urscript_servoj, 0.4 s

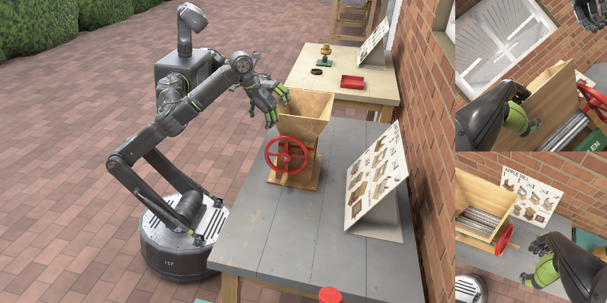R joints 93 69 -53 93 -88 104 -143, 441 -373 337, -20 28 -94, 97 -9 -24, 50, tips 15 14 124, 21 80 125, 4 80 125, -13 80 122, -28 82 109. L joints 72 1 -69 116 1 -100 63, 469 -119 282, 63 -13 -76, -73 23 -65, 38, tips 15 -20 124, 21 -73 125, 4 -72 125, -12 -71 121, -28 -74 109. Torso joints 314. Base. Camera 669 -1642 925, -23 84 -49, 96 27 2
servoj([1.6313, 1.2052, -0.9192, 1.6264, -1.5288, 1.8070, -2.4899]) # right
rq_move(122) # right
set_thumb([0.015, 0.014, 0.124]) # right
set_index([0.021, 0.080, 0.125]) # right
set_middle([0.004, 0.080, 0.125]) # right
set_ring([-0.013, 0.080, 0.122]) # right
set_little([-0.028, 0.082, 0.109]) # right
servoj([1.2598, 0.0117, -1.2127, 2.0217, 0.0142, -1.7494, 1.0980]) # left
rq_move(155) # left
set_thumb([0.015, -0.020, 0.124]) # left
set_index([0.021, -0.073, 0.125]) # left
set_middle([0.004, -0.072, 0.125]) # left
set_ring([-0.012, -0.071, 0.121]) # left
set_little([-0.028, -0.074, 0.109]) # left
set_torso([0.314])
set_base([0.000, 0.000, 0.0000])

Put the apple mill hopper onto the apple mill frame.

rq_move(121) # right
set_thumb([0.015, 0.013, 0.124]) # right
set_index([0.021, 0.079, 0.125]) # right
servoj([1.3341, -0.0187, -1.1613, 2.0395, 0.0896, -1.8184, 1.0800]) # left
rq_move(90) # left
set_thumb([0.015, -0.008, 0.124]) # left
set_index([0.021, -0.086, 0.125]) # left
set_middle([0.004, -0.085, 0.125]) # left
set_ring([-0.012, -0.086, 0.121]) # left
set_little([-0.027, -0.088, 0.109]) # left
